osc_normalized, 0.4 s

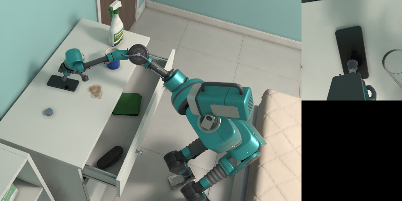R 588 -566 248, 33 -24 -91, -60 -80 0, 40. Camera 709 462 1405, -32 -51 -80, -89 44 8

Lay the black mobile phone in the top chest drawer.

[0.033, 0.007, -0.163, 0.018, 0.012, 0.000, -1.00]
